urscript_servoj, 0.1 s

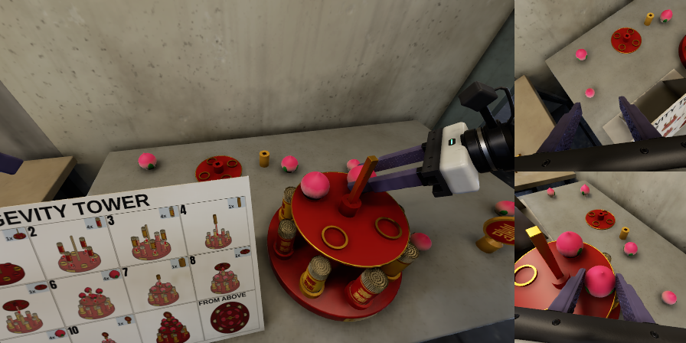R joints 51 78 -42 123 -79 59 -16, 453 -213 183, 39 58 -72, 82 -57 -1, 56. L joints 95 92 -58 118 -76 96 10, 390 397 290, 43 -15 -89, -34 -94 0, 71. Torso joints 318. Base. Head 0 44. Camera 152 0 491, 72 0 -69, 0 -100 0
servoj([0.8952, 1.3643, -0.7377, 2.1462, -1.3869, 1.0329, -0.2706]) # right
rq_move(143) # right
servoj([1.6572, 1.6020, -1.0074, 2.0572, -1.3295, 1.6693, 0.1749]) # left
rq_move(113) # left
set_torso([0.318])
set_base([0.000, 0.000, 0.0000])
set_head([-0.0009, 0.7672])

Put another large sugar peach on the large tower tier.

servoj([0.8955, 1.3644, -0.7374, 2.1459, -1.3859, 1.0335, -0.2706]) # right
rq_move(113) # right
